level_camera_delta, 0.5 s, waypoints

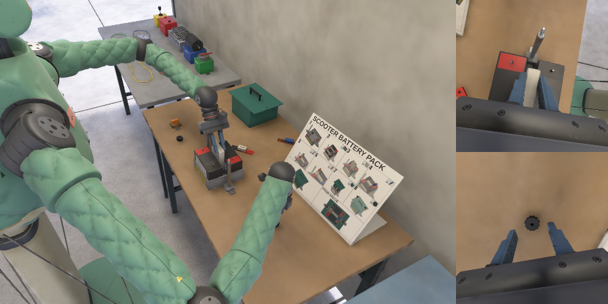R 165 960 751, 0 100 0, 62 0 78, 54. L -40 865 1013, 23 85 -47, -89 0 -45, 21. Base. Camera 1018, -1 66 75, 100 1 0

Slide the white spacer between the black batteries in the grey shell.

R500500500 L502511494504500501479 B500500500
